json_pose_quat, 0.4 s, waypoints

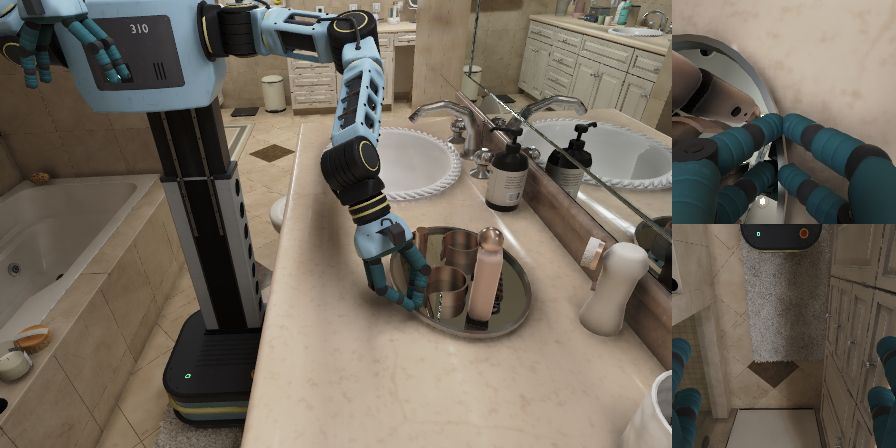R 345 16 1288, 0 0 -100, 0 100 0, 112, tips 19 -66 131, 19 66 131, -19 66 131, -19 -66 131. L 574 526 986, 40 35 -85, 34 -92 -22, 0, tips 19 5 131, 19 -7 131, -19 -14 132, -19 4 130. Camera 1031 430 1420, -84 -1 -54, 1 100 -5
{"right": {"position": [0.345, 0.016, 1.288], "rotation": [0.001, 0.000, 1.000, -0.002], "gripper": 0.112, "thumb": [0.019, -0.066, 0.131], "index": [0.019, 0.066, 0.131], "middle": [-0.019, 0.066, 0.131], "ring": [-0.019, -0.066, 0.131]}, "left": {"position": [0.574, 0.526, 0.986], "rotation": [0.149, -0.950, -0.141, -0.233], "gripper": 0.000, "thumb": [0.019, 0.005, 0.131], "index": [0.019, -0.007, 0.131], "middle": [-0.019, -0.014, 0.132], "ring": [-0.019, 0.004, 0.130]}}

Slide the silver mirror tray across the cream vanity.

{"right": {"rotation": [0.000, 0.000, 1.000, -0.001]}, "left": {"position": [0.613, 0.441, 0.986], "rotation": [0.145, -0.950, -0.147, -0.233], "thumb": [0.019, 0.002, 0.129], "index": [0.019, -0.003, 0.129], "middle": [-0.019, -0.006, 0.129], "ring": [-0.019, 0.001, 0.129]}}
